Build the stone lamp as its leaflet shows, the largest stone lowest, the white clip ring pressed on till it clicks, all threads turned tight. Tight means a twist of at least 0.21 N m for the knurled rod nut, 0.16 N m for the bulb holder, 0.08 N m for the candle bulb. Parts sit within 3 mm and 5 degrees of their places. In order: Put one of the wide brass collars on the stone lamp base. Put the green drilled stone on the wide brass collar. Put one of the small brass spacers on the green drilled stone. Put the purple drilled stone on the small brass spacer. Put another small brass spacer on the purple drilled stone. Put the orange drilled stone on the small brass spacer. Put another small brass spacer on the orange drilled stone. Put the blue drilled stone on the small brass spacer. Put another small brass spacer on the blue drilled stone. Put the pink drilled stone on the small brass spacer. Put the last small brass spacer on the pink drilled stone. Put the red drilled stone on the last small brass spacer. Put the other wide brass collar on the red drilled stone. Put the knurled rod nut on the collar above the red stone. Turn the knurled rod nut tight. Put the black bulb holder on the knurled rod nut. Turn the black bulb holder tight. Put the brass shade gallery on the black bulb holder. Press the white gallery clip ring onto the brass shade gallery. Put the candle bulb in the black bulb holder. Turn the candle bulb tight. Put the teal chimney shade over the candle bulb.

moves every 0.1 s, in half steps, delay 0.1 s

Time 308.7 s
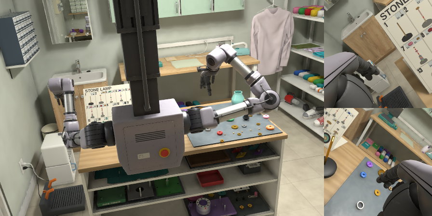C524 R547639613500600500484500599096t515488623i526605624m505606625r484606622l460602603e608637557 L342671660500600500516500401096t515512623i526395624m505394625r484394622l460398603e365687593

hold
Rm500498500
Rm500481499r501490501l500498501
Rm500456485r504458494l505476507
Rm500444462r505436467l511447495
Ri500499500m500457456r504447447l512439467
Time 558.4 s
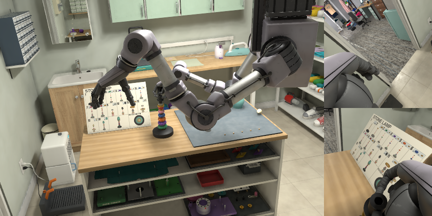C524 R484664656475593472432504573011t514528608i522563610m505545563r488543556l472540551e584647626 L450590473500600500598500480096t515512623i526395624m505394625r484394622l460398603e521606471

hold
R503502501t505519491i498480486
hold
R503502501500506500500
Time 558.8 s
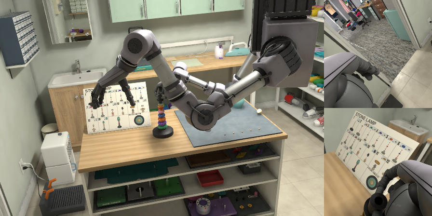C524 R484664656471592475442504581011t514528608i522562610m505545563r488543556l472540551e583648620 L450590473500600500598500480096t515512623i526395624m505394625r484394622l460398603e520606471

R504502500499532498500
R505502497499554498500
R504502498500540500500
R504502498500516500500
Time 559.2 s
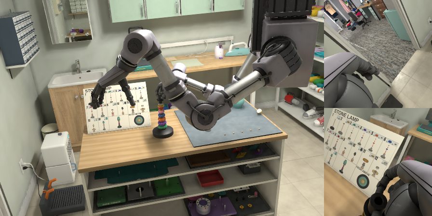C524 R484664656466592482464505593011t514528608i522563610m505545563r488543556l472540551e581648614 L450590473500600500598500480096t515512623i526395624m505394625r484394622l460398603e520606471

hold
hold
R504502498500530500500
R505502497500556500500
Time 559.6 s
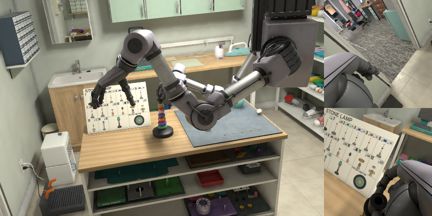C524 R484664656465592484469505595011t515528608i522562610m505545563r488543556l472540551e580648612 L450590473500600500598500480096t515512623i526395624m505394625r484394622l460398603e520606471

R503502496500544500500
R504502498499518498500
hold
hold
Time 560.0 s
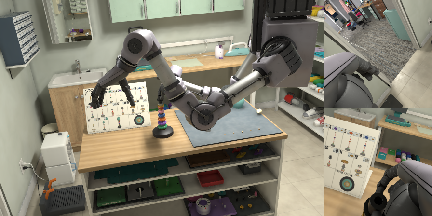C524 R484664656462592494495505600011t515528608i522562610m505545563r488543556l472540551e576646606 L450590473500600500598500480096t515512623i526395624m505394625r484394622l460398603e520606471

R504502498500530500500
R505502496500556500500
R503500496500546500500
R504500498499518498500
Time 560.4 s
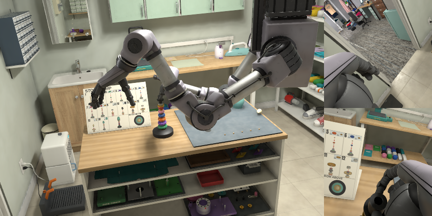C524 R484664656462592503519504598011t515528608i522562610m505545563r488543556l472540551e572644604 L450590473500600500598500480096t515512623i526395624m505394625r484394622l460398603e520606471

hold
hold
R503502496500530500500
R502502495500556500500
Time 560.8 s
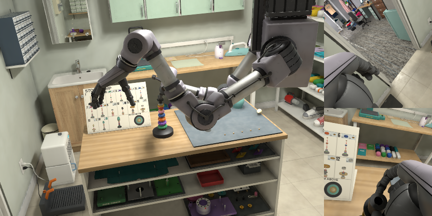C524 R484664656462592505525505597011t515527608i522562610m505545563r488543556l472540551e570643603 L450590473500600500598500480096t515512623i526395624m505394625r484394622l460398603e520606471

R503500496500544500500
Rt506519491
hold
R504500498499500498500
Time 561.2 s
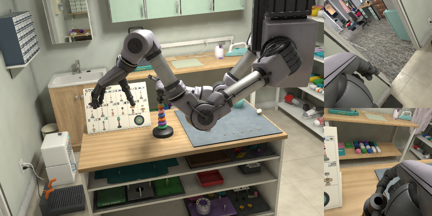C524 R484664656465592515548504588011t515527608i522562610m505545563r488543556l472540551e564639602 L450590473500600500598500480096t515512623i526395624m505394625r484394622l460398603e520606471

hold
R502500499499504498500
R501502497498530501500
R500500496498554501500
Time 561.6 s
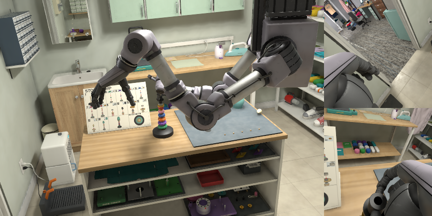C524 R484664656466593516552504586011t516527609i522562610m505545563r488543556l472540551e564638602 L450590473500600500598500480096t515512623i526395624m505394625r484394622l460398603e520606471

R500500496500542500500t504518492i498482488
Rt504515494i499484490l500500499
Rt504514495i499485491m500501499
R502500499t504515494i499484490
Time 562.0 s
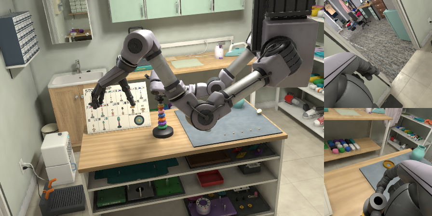C524 R484664656470592524570504571011t516527608i522562610m505545563r488543556l472540551e557633603 L450590473500600500598500480096t515512623i526395624m505394625r484394622l460398603e520606471

R502500499499506498500t504518492i499482488
R499502498498532501500t504520491i498480487
R498502496498552501500
R500500496500540500500t504518492i498482488
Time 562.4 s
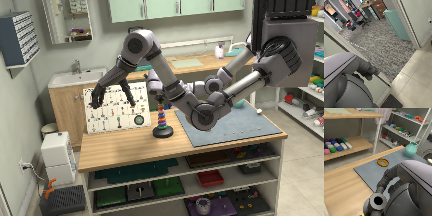C524 R484664656474592528580505559012t515527608i522562610m505546562r488543556l472540550e555630604 L450590473500600500598500480096t515512623i526395624m505394625r484394622l460398603e520606471

Rt504513495i499486492r500501499
Rt504508497i499490494l500501500
Rt503511496i499488493
R500500500498502501500t503514494i499485491
